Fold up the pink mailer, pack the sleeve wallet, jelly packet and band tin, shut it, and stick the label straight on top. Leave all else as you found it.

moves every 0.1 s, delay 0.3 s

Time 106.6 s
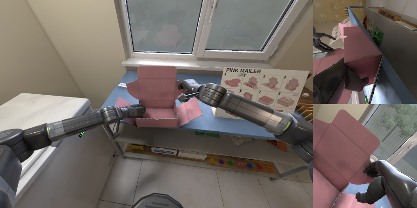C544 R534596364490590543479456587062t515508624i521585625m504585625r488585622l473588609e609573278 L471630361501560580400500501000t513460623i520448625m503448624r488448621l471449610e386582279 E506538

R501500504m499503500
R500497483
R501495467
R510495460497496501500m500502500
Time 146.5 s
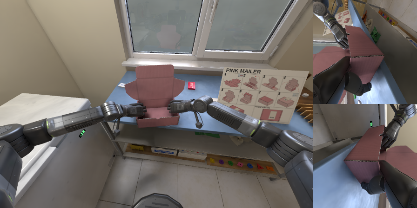C544 R528632366500577563400502497005t512541624i521562624m504562624r488562621l473564609e601584280 L469631359492574566401499490028t515475624i521431625m504432626r488430621l473429609e387579282 E506538

L498503501t500496500i500505500m500506500r500504500l500505500
Lt500495500i500505500m500501499r500504500l500505500
L497502501t500495500i500506500r500504500l500505500
Lt500495500i500500499r500504500l500505500
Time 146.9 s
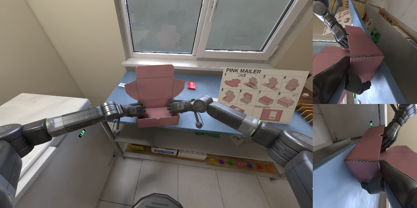C544 R528632365500578563400502497005t511541624i521562624m504562624r487563621l473564609e602584280 L469631359492575566401499490018t515471624i521437625m504438626r488434621l473435609e387579282 E506538

L497501500t500495500i500500499r500504500l500505500
Rr501498500 Lt500495500r500505500l500500499
Lr500499500l500500499
Lt501484494i499509498m500504499r500503499l500501499
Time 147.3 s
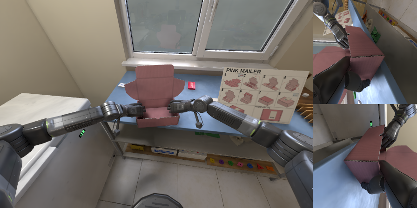C544 R528632365500578563400502497005t511541624i521562624m504562624r487563621l473564609e602584280 L469631359492574567401499490009t515464625i521440626m504439625r488440621l473441610e387579281 E506538

Rr500497499 Lt504470484i499517493m500508496r501506498
Lt506460475i498523489m500512494r501507497l500503499
Lr501507497
hold
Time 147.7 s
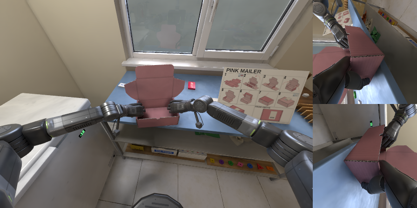C544 R528632365500577563400502497005t511541624i521562624m504562624r488563622l473564609e602584280 L469631359492574567401498490005t515460624i521440626m504440625r487441622l472441609e387579281 E506538

Li491521490m501510496l500502500
Rt500511495 Li490521490r500505498
Li491522489
hold
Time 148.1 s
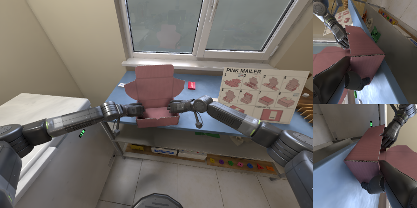C544 R528632365500578563400502497005t511541624i521562624m504562624r488562622l473564609e602584280 L469631359492573567401498490003t518460624i529443625m504442624r488442621l473442609e387579281 E506538

L499503500t503463479i495522490r501506498l501503499
Rm500496499 L499507500t502470485i496518493m500508497r501505498
Rt500512496 L498511500t502475489i499514495m500506498l502502499
L498516500t501478490i502511496m501505498r501504499l502501500
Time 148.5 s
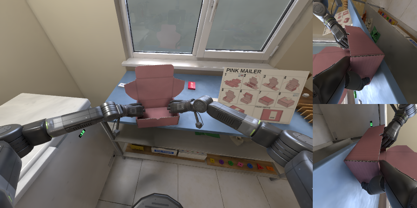C544 R528632365500577563400502497005t511541623i521562624m504562624r488562622l473564609e602584280 L469631359491574567401498490003t516460624i523441625m504441624r487441621l472442609e387579281 E506538

L497521500t502479491i501510496m501504498r500502499l501500500
L497526500t502481493i500509497
L496530500t502482493i500508497m500503499
L496530500t502483493r500501500
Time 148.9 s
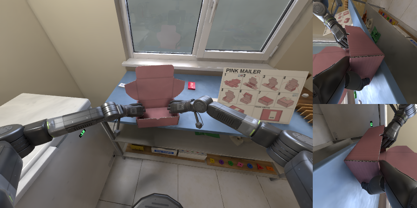C544 R528632366500577563400502497005t512541624i521562624m504562625r488562622l473564609e602584281 L469631360492574567401499490004t515461624i520442625m504442624r488442621l473442609e387579282 E506538

Rt500508497i500501500m500497499r500498500 L495530501t503483494i500507498
R500502503500500500500 L500501503500500500500
hold
hold
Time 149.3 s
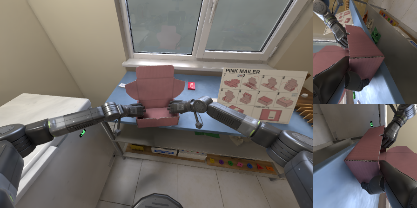C544 R528632366500577563400503497006t512541624i521562624m504562625r488562622l473564609e601585281 L469632360493575565401500489005t513462624i521443625m504442624r487442621l473442609e388580283 E506538

Rr500498499
hold
R500500499t500514495i499497499m501496498r500497499 L500501499t503481493i499508497r501503499l499500500
R500498499t501517493i499495498 L500498499t503480492i499509496m500504498
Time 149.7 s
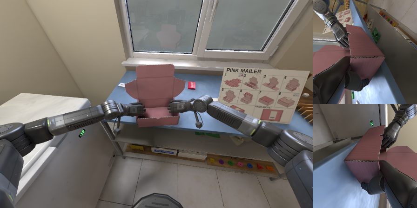C544 R528632365501578563400503498006t512540624i521563624m504561624r488562622l473564609e602584280 L470632359493576564401500489005t513462624i522442625m504442625r487441622l473442609e388579282 E506538

R501495502500501501500t501518493m500495498 L501496505502502500500l499501500
R502492508500504501500 L502492516502505500500r500502499l500501500
R503491514501506500500t500511496i500499500m500497499 L504491528502507499500
R504494517501508500500t501513495i500498500m500496498 L505493534501509499500l501501500
R505497518500509501500t501515494i500497499m500495498 L506496537501510500500
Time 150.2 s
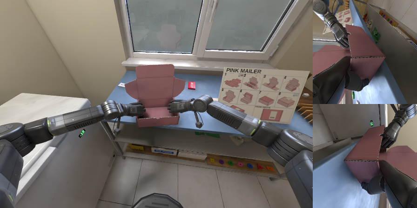C544 R528632365501578563400503498005t512541623i521561624m505561624r488562622l473564609e602584280 L470631360493576565401499490005t513461624i521442625m504441625r488441621l473441609e388578282 E506538

R504499518500510501500t501517493i500496499 L506496539501509500500
R504501516500509500500r500496499 L506499533501508500500
R502505511501506500500 L505504522500507499500
R501506506501503500500t501509497i500498499m500497499r500498499 L503506512t501490497i499504499m500502500r500501500
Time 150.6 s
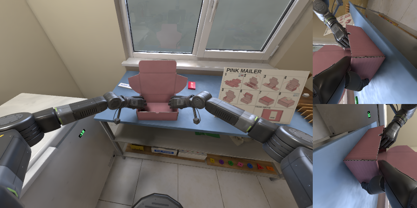C544 R530630372508578562400503509005t511541624i521562624m504562624r487562622l473564609e599582282 L471629374500575566400499501005t513461624i521442625m504441625r488441621l473442609e395574289 E506538

R500504501t501500500i500500499m501500500r501500500 L502503504t500499500i500499500m500500501r500501500l500501500
Rt500499500i500501500m500501500r500501500l500501500 Lt500501500m500499500r500499500l500499500
Rt500499500i500502501m500502500r500502500l500502500 L501499498501500500500t500501500i500498500m500498500r500498500l500498500
Rt500499500i500503501m500503500r500503500l500503500 Lt500501499i500498500m500497499r500497500l500497500
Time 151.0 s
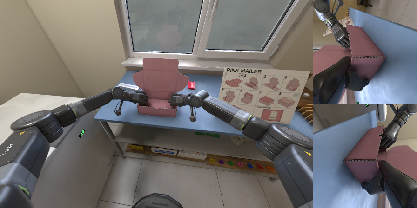C544 R531631378513578562402503518005t511541624i521561624m504562624r487562622l473564609e595583284 L473631384507575565401500511005t513462624i521442625m504441625r488441621l473442609e404579294 E506538

Rt500498499i500503500m500503500r500503500l500503500 Lt500502499i500497500m500497499r500497500l500496500
Rt501486499i500510500m500509500r500508500l500508500 Lt501510499i500491500m500492500r500492500l500490500
Rt502485500i500509501m500507501r500506500l500506500 Lt502513500i500490501m500491501r500491500l499489500
Rt502489501i500505501m500503501l500503500 Lt502509501i500494501m500494501
